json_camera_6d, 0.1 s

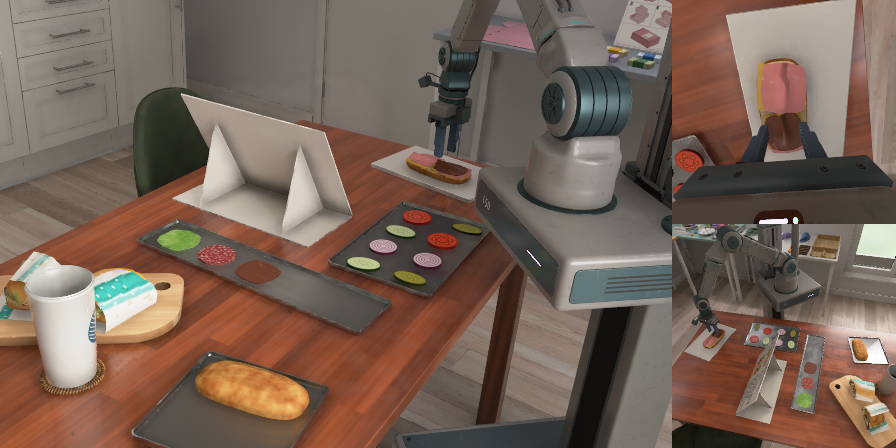R 261 -179 1799, -6 89 45, 67 -29 68, 43. Base. Camera 717, 5 -89 -45
{"arm": {"position": [0.261, -0.179, 1.799], "rotation": [-0.737, -0.343, 0.583, 0.673, -0.293, 0.679], "gripper": 0.043}, "base": [0.000, 0.000, 0.000]}

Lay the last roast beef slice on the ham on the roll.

{"arm": {"position": [0.261, -0.186, 1.794], "rotation": [-0.737, -0.343, 0.583, 0.673, -0.294, 0.678], "gripper": 0.043}, "base": [0.000, 0.000, 0.000]}
